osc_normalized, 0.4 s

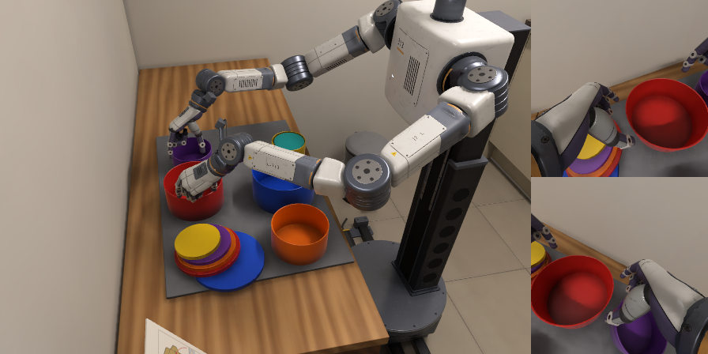R 734 -145 136, -1 33 -94, 100 5 1, 55, tips 15 -1 125, 15 95 126, 6 44 75, -10 40 66, -21 39 59. L 726 43 137, 2 -33 -94, -100 -5 -1, 54, tips 15 1 124, 15 -94 125, 6 -43 75, -9 -40 66, -22 -39 60. Base. Camera 739 955 935, -17 -75 -64, -97 23 -1

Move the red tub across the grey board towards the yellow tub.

[-0.001, 0.010, -0.089, 0.000, 0.000, 0.000, -0.10, -0.001, 0.011, 0.000, 0.000, 0.000, 0.000, 0.000, 0.000, 0.000, 0.000, 0.000, 0.000, 0.000, 0.000, 0.000, 0.002, -0.008, -0.089, 0.000, 0.000, 0.000, -0.06, 0.000, -0.016, 0.003, 0.000, 0.023, 0.003, 0.000, 0.000, 0.000, 0.000, 0.000, 0.000, 0.000, 0.000, 0.000, 0.000, 0.000, 0.000]
